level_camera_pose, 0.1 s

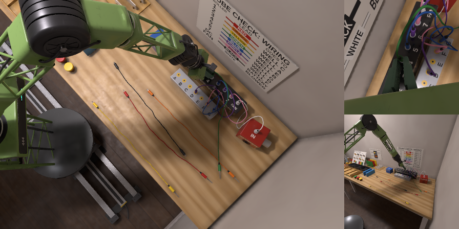R 139 1073 352, 56 82 -12, -21 0 -98, 11. Camera 1188, -3 99 17, 100 3 0
R535768338556582488479500402011

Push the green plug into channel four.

R535768338557581488479500402000
